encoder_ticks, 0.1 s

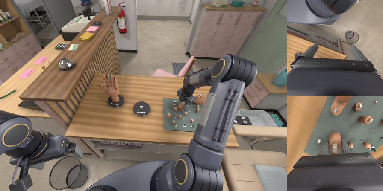R joints 22 39 -9 90 -19 43 -124, 463 -421 42, -1 0 -100, -95 -32 1, 37. L joints -32 -22 -6 128 -20 84 31, 221 213 292, 0 0 -100, 0 100 0, 110. Torso joints 547. Camera 47 -22 738, 63 -18 -76, -27 -96 0
2293,2497,1950,3076,1833,2533,642,37,1684,1799,1980,3504,1818,2999,2397,110,547

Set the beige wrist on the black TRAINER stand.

2281,2460,1953,3076,1836,2572,647,0,1684,1798,1981,3505,1818,2999,2397,110,548
